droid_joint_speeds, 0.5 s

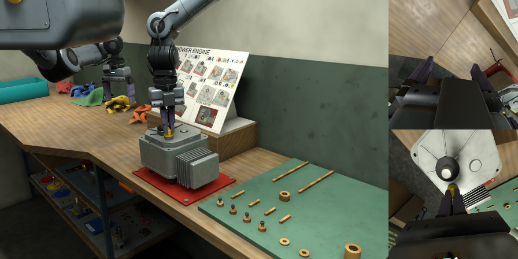R joints 94 19 -124 116 -59 -11 -32, 343 -90 186, 0 0 -100, 59 -81 0, 9. L joints 41 -7 25 58 -78 -111 62, 590 229 193, 0 0 -100, 0 -100 0, 94. Torso joints 658. Base. Camera -512 -499 521, 88 34 -34, 34 -94 -4

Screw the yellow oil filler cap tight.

[-0.21, 0.11, 0.26, -0.03, -0.24, -0.10, 2.10, 1.00, 0.00, 0.00, -0.01, 0.00, 0.00, 0.01, 0.00, 0.00, 0.001, 0.000, 0.000, 0.000]
